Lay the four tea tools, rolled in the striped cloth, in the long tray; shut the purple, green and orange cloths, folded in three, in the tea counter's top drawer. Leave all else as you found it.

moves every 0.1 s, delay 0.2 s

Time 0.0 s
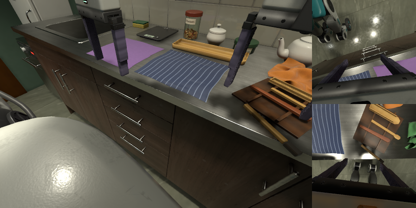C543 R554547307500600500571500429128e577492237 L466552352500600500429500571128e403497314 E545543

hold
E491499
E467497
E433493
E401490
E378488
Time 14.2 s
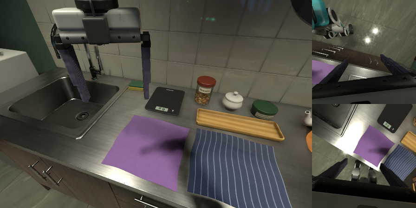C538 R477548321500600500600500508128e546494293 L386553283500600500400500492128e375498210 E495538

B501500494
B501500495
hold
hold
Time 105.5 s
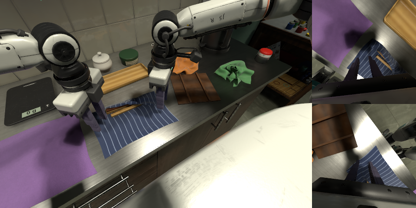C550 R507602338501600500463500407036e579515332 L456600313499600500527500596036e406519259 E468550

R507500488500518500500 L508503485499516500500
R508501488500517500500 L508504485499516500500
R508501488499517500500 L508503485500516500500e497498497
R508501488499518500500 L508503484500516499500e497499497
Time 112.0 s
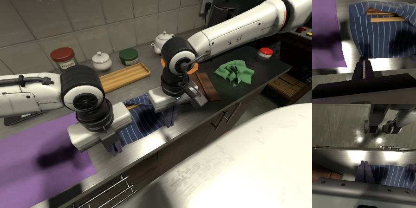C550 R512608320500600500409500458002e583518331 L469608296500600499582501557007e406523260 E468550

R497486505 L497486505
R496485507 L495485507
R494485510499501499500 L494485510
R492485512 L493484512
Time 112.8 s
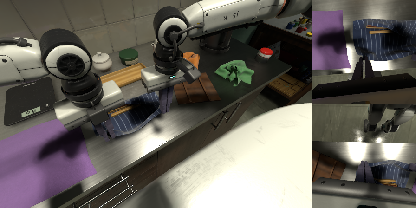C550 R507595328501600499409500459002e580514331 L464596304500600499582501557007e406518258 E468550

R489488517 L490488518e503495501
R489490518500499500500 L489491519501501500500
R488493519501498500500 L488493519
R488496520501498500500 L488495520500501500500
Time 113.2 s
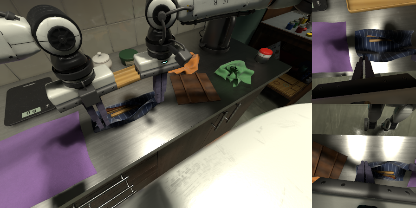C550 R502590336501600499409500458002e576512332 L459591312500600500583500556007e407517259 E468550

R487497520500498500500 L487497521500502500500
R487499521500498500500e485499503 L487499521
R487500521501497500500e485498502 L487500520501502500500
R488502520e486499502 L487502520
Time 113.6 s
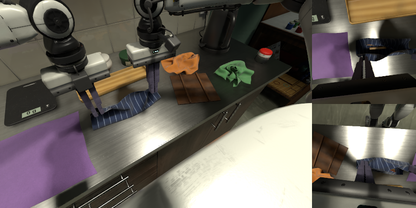C550 R496589345501600499411501455002e569512333 L454589321500600499584500554007e409518261 E468550

R488504519500498501500 L487504520500502501500
R489507518 L489506519
R490508517 L490508517
R490510516 L490511516501500500500e507506505
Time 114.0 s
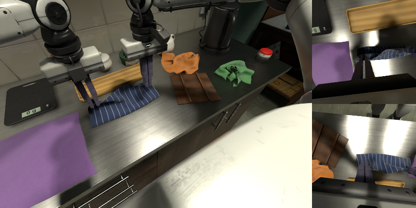C550 R491590353501600499412500452002e563512335 L449590329500600499585501552007e413521264 E468550

R490512515 L490512516e508506505
R492513514 L491512514
R493513512 L492513512
R494514510 L494514511
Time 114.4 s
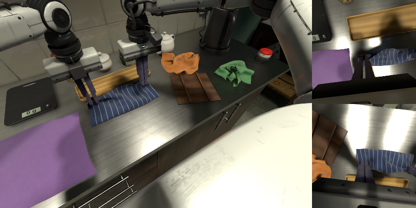C550 R487595360501600499412500452002e557515336 L444595336500600499585500552007e417524267 E468550

R495514508 L495514509
R496514506 L496514507
R497513505 L497513505
R498511503 L498511503
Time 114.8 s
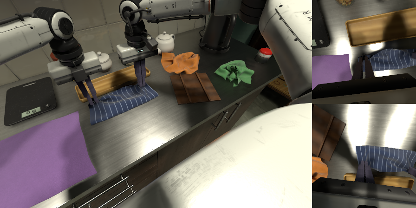C550 R485601364501600499412500452002e553519337 L442601340500600500585500552007e420529269 E468550

R499508502 L498508502
R499506501 L499506502
R499504501 L500504501
L500502501
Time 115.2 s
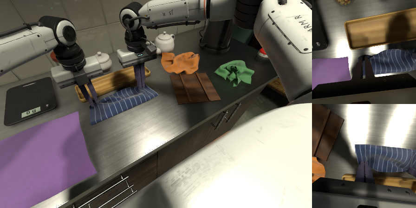C550 R484605365501600499412500452002e552521338 L441605341500600500585500552007e421531269 E468550

hold
hold
hold
hold
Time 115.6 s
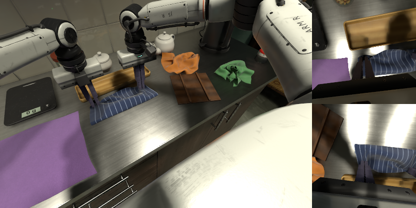C550 R484606365500600500412500452002e552521338 L441606341500600500585500552007e422532269 E468550

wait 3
R500500501
R500500502 L499500501
R499500503 L498500503
R498500504 L498500504
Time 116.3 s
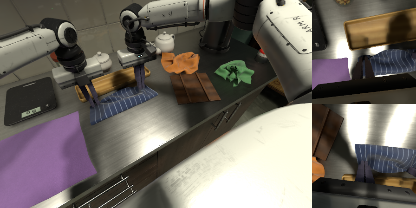C550 R484606365500600500412500452002e552521338 L441606342500600500585500552007e422532269 E468550

R497500504 L497500504
R497500504 L497500504
R498500503 L498500503
R499501502 L500500502
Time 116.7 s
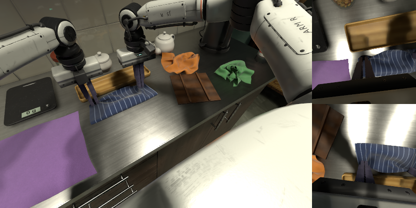C550 R483605367500600499412500452002e550522338 L440606344500600500585500552007e424532270 E468550

L500500501
R500500500
hold
hold
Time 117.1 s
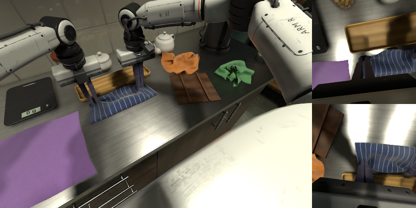C550 R483606368500600499412500452002e550522338 L440606344500600500585500552007e425533271 E468550

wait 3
R500500500500500500532 L500500500500500500526
L499500500
R500500501
L499500501
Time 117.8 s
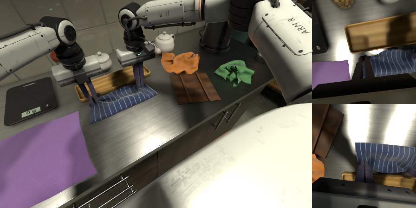C550 R483606368500600500412500452017e550522338 L440606344500600500585500552020e425533271 E468550

hold
R500500501
R500499502 L499500501
R500499503 L497499501
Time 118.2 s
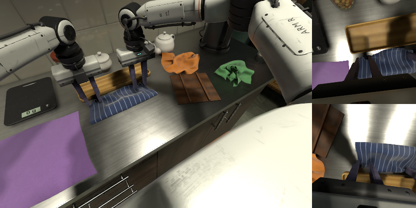C550 R483606368500600500412500452034e550522338 L440606344500600500585500552033e425533271 E468550

R499499503 L497499501
R499499503 L497499501
R500499503 L497498501
R501496505 L495496501
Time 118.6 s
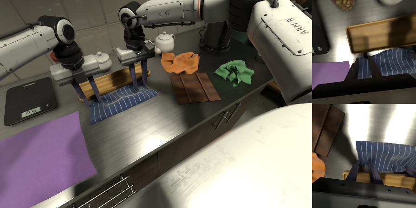C550 R483605369500600499412500452034e549522338 L438605345500600500585500552033e425533271 E468550

R501493507 L494493502
R502491508 L493491501
R503490508 L493490500
R504486505500496500500 L491486495
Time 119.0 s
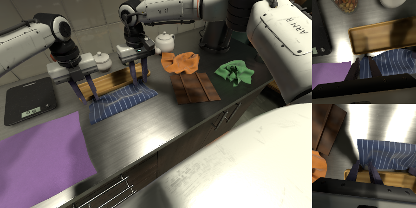C550 R483603372500600499412500452034e548522337 L436603345500600500585500552033e425532271 E468550

R505482501500490500500 L491482489e480484490
R505480498500488500500 L491480486
R505481496500488500500 L492481485
R505486497500490500500 L494486488
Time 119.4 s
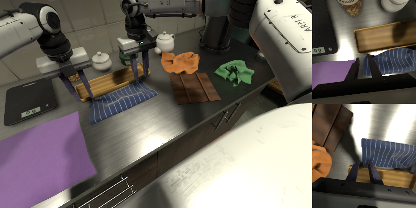C550 R485596373500600499417500444034e551519337 L433596342500600500585500552033e418526267 E468550

R503491498500493499500 L496491493
R502495499 L499495497
hold
L500500499
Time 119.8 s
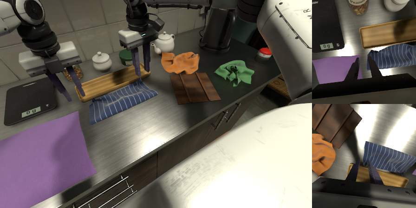C550 R487591372501600500425501434034e552517337 L430591338500600500585500552033e413523264 E468550

hold
R500500500500500500540
R499500499500499500540 L498500499
R499500498500497500540 L496500497
R497500496500493500540 L492499494
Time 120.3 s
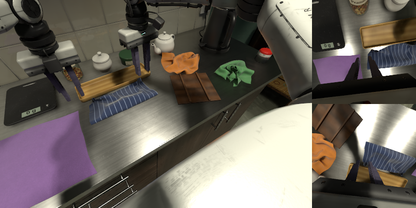C550 R487590372501600500425501434034e552517337 L430590337500600500585500552033e413523264 E468550

R496500494500490500527 L488499491
R495500491500487500500 L483499487
R494500489500484500500 L479498484
R493500489500483501500e499497499 L477497482e478495483
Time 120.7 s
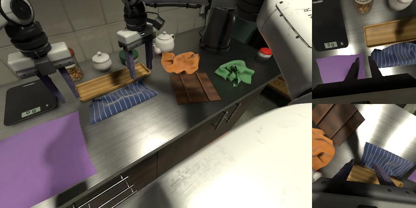C550 R485591369501600500436501424078e552517337 L425590334500600500585500552033e407523260 E468550

R493500489499483500500 L477498482e480494482
R494500488499482500500 L478498483
R493501488500482500500 L478498483
R493501489500482500500 L477498482
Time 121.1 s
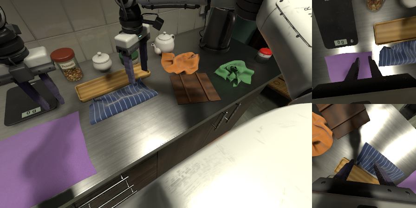C550 R482591364501600499458500409078e551516336 L415590326500600500585500552033e398521253 E468550

R493500488500482500500 L477498482
R494501488500483500500 L477498483
R493502489499483500500 L478499483
R493503488499482500500 L480500483e489497484
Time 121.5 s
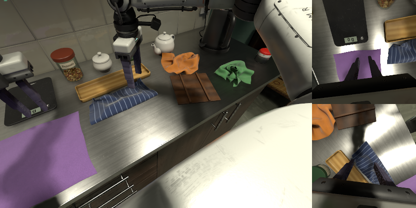C550 R479591359501600500484500401078e550516337 L405589318500600500585500552033e391521244 E468550

R493505487500482500500 L481500485
R493506487500483501500 L482500486
R492507488499483501500 L482501486
R492507488499482500500 L482502486
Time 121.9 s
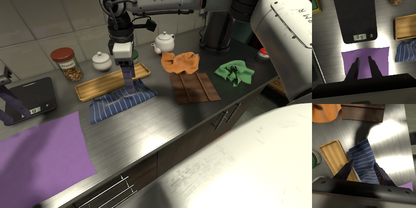C550 R476593354501600500511500401078e549517337 L396588312500600500585500552033e386520237 E468550

R492507487500482500500 L482502486
R492508488500483500500 L483501486
R493509489500483500500 L483501486
R495510491500486500500 L486501489e495499488
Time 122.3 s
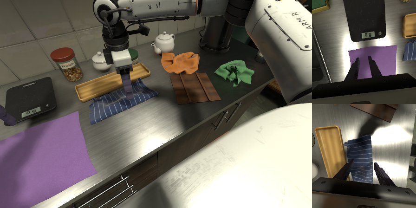C550 R472597348501600500541499409078e546519337 L387589305500600500585500552033e382522231 E468550

R496510493500490500500 L490501492e497498493
R497511495500495500500 L494500495e498499495
R498512497 L496500496e499499498
R499513499
